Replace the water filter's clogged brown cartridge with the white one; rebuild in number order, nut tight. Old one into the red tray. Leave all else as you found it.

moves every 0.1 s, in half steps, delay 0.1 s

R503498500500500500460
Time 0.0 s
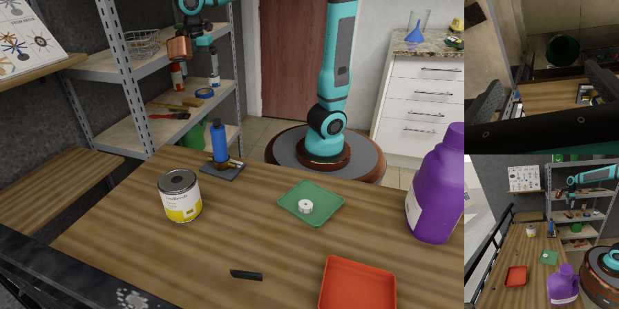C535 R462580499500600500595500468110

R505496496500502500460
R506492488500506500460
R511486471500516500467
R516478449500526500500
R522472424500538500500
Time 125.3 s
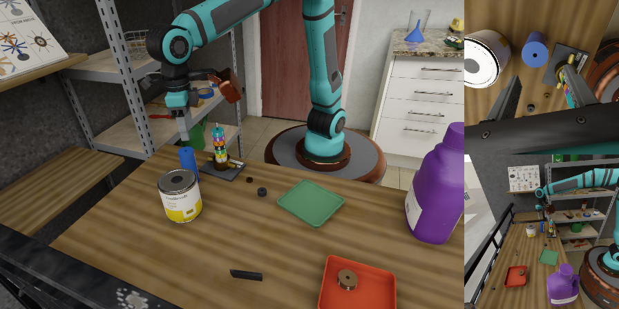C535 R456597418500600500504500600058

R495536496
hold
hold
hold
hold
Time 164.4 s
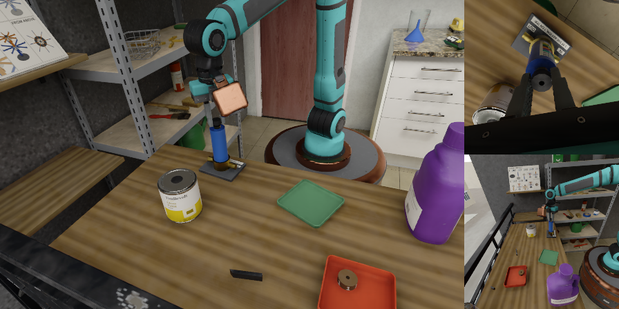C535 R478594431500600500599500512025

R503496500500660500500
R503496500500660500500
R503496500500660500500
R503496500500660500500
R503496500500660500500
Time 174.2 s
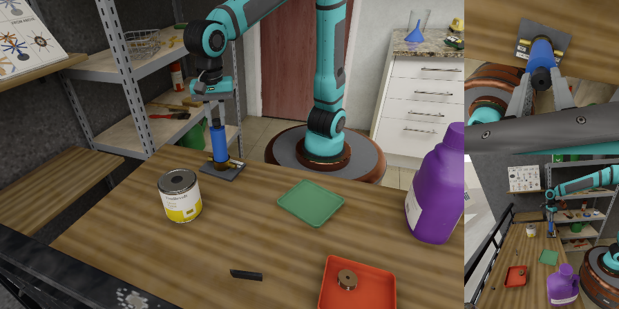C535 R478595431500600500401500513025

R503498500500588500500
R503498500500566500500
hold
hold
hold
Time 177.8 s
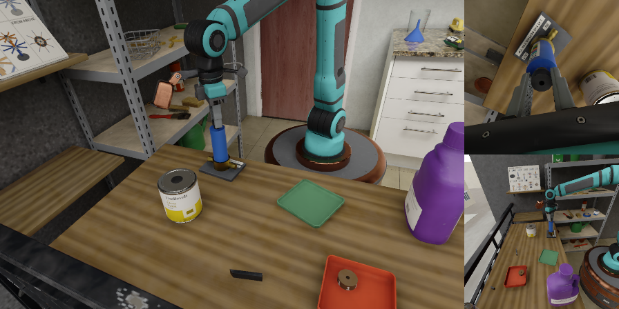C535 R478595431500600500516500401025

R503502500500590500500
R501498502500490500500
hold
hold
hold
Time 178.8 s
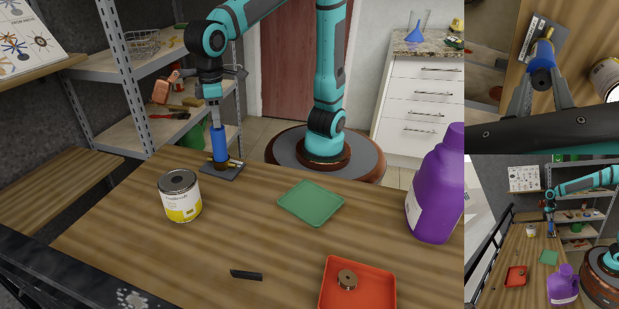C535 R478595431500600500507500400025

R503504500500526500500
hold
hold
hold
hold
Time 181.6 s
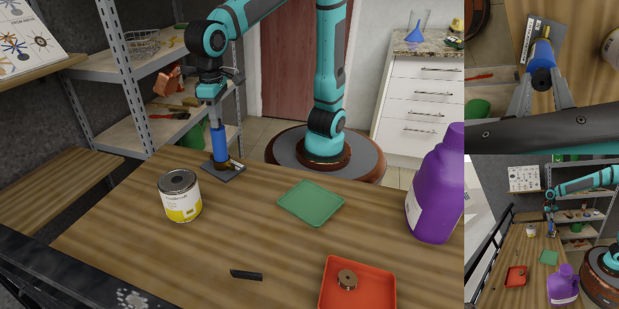C535 R478595431500600500470500404025

R503504500500508500500
R503504500500516500500
R503504500500524500500
R503504500500526500500
R503504500500522500500
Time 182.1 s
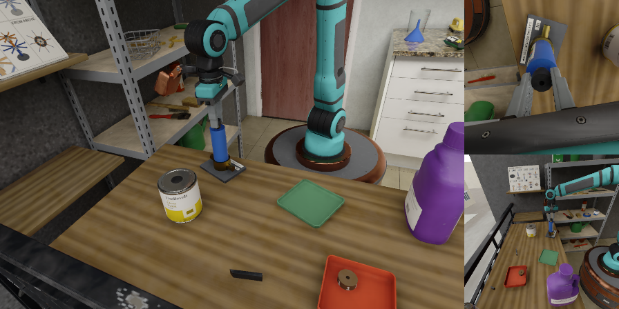C535 R478595431500600500464500407025

hold
hold
R501504502
hold
hold
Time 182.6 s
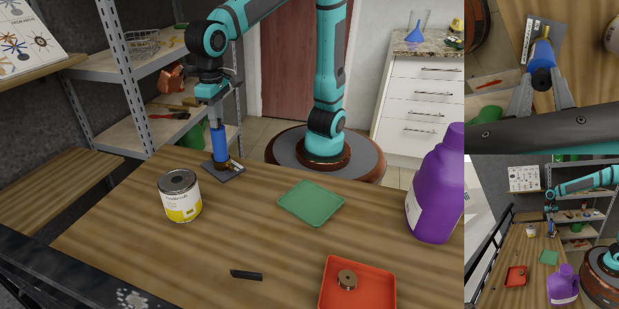C535 R478595431500600500457500410024

hold
hold
R501502502500500500519
hold
R503498500
R504492502
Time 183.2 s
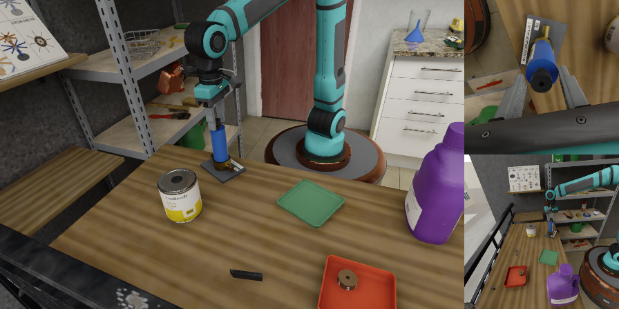C535 R478596431500600500457500410043

R504486502
R503480500
R501460502
R502440503
R511418511
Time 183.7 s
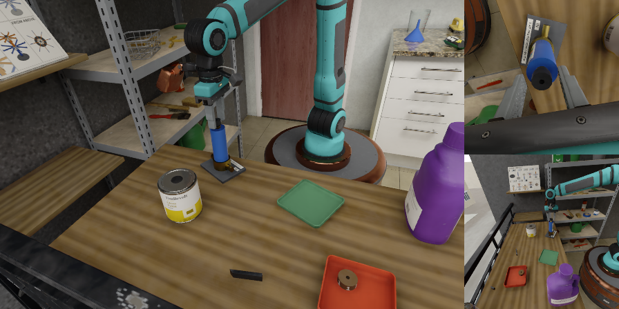C535 R478593431500600500457500410043

R522406521
R536418533
R545436541
R543462542
R536480533
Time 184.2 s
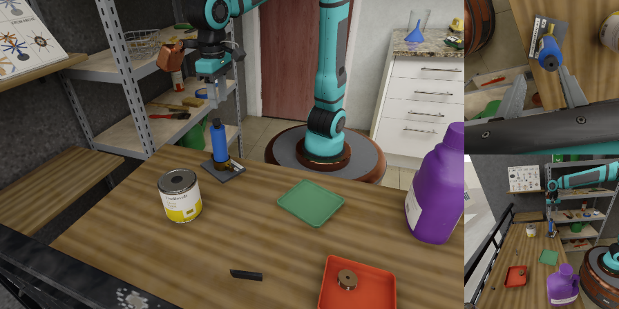C535 R483579435500600500457500410043

R523490523
hold
R506496505
hold
hold
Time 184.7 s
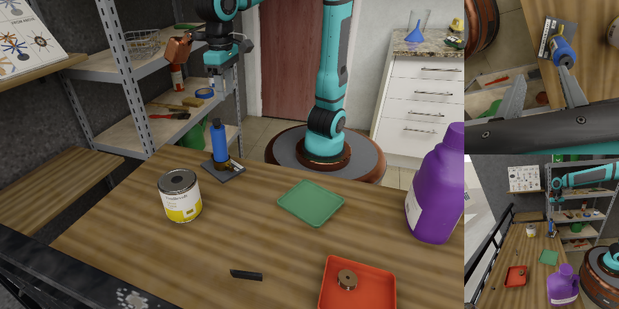C535 R486577439500600500457500410043

hold
hold
hold
hold
hold
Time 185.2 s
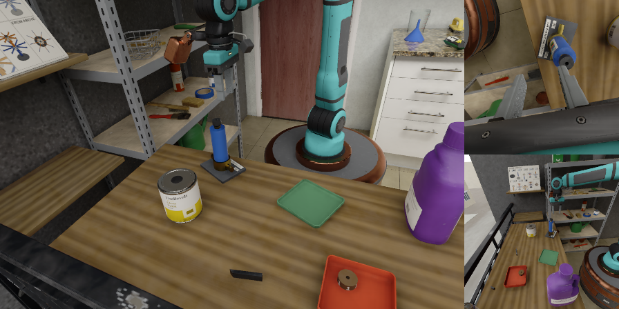C535 R486577438500600500457500410043

hold
hold
hold
hold
hold
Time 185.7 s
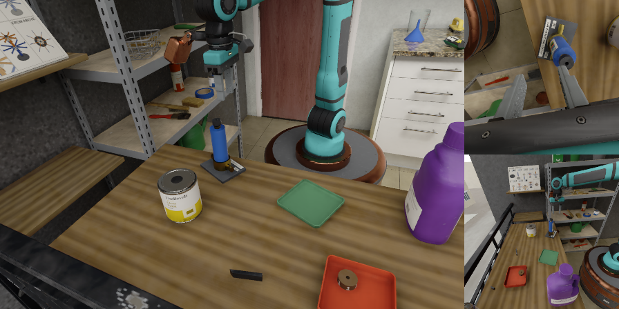C535 R486577438500600500457500410043

done
